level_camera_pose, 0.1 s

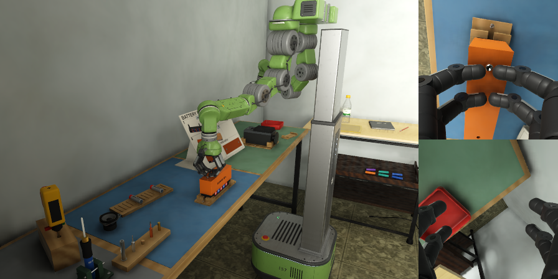R 338 404 2196, -13 96 25, -44 -28 85, 99, tips 18 -58 146, 18 57 147, -18 58 147, -18 -58 147. L -6 502 1109, 0 100 1, -92 -1 39, 7, tips 18 12 131, 18 -11 131, -18 -9 130, -18 8 131. Base. Camera 599, 0 30 95, 100 2 0
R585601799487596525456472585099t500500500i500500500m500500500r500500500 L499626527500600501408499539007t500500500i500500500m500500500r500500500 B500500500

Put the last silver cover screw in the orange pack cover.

R574605788487598517444479580084t500505500i500488500m500488500r500512500 L499625527500600501408499539014t500503500i500496500m500494500r500506500
